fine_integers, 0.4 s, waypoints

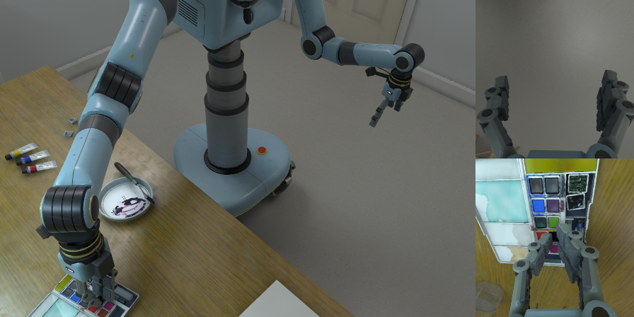R 467 -766 771, 8 -9 -99, -28 95 -11, 8. L 484 241 623, -9 0 -100, 0 100 0, 104. Camera 903 -845 1505, -50 50 -71, 70 71 0
46701,-76618,77116,-4432,30403,-1551,766,48405,24096,62292,-12,-30554,-8,10399

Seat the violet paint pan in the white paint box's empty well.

46656,-76704,78247,-4415,30347,-1461,4787,48412,24090,62293,-13,-30553,-9,10400
